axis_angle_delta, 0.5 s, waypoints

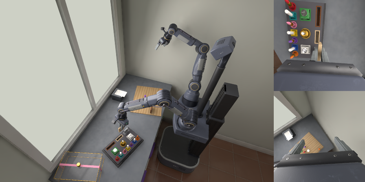R 463 -322 512, 41 -23 -88, -49 -87 0, 105. L 558 411 128, 6 16 -99, 92 -39 0, 10. Base. Camera 211 963 1169, 26 -67 -70, -93 -36 0

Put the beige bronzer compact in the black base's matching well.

right position: 0.0 0.0 0.0
left position: 0.2 4.4 -4.6; rotation: 0.30 0.10 0.95 1.5; gripper: 0.0
base: 0.0 0.0 -0.1
